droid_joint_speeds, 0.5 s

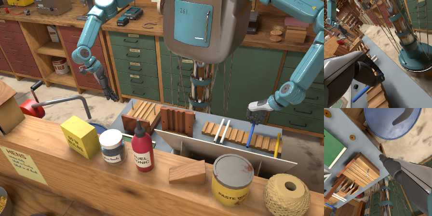R joints 76 28 -111 47 137 -74 79, 476 -159 173, -35 89 -29, -6 -33 -94, 30, tips 55 104 74, 27 144 97, 4 153 102. L joints 5 78 -51 91 126 -41 -106, 244 402 59, 0 0 -100, -18 98 0, 0, tips 15 -36 124, 16 -58 125, 6 -44 69. Torso joints 504. Base. Camera 1099 591 835, -59 -49 -64, -59 80 -6

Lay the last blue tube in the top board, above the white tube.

[0.00, 0.00, 0.00, 0.00, 0.00, 0.00, 0.00, 0.69, 0.000, 0.000, 0.000, 0.000, 0.000, 0.000, 0.000, 0.000, 0.000, 0.12, 0.40, 0.15, 0.75, -0.25, 0.09, 0.78, 1.00, 0.000, 0.000, 0.000, 0.000, 0.000, 0.000, 0.000, -0.001, -0.009, 0.000, 0.000, 0.000, 0.000]
